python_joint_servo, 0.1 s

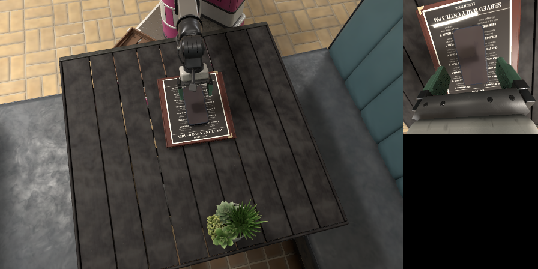R joints -38 98 82 95 2 -75 -5, 552 484 101, 29 26 -92, 67 -74 0, 94. Camera 1079 806 1144, -35 -19 -92, -53 85 3
arm.servo_j([-0.661, 1.712, 0.082, 0.095, 0.031, -1.317, -0.081])
arm.gripper.move(0.094)

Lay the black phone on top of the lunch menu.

arm.servo_j([-0.661, 1.782, 0.068, 0.082, 0.030, -1.387, -0.078])
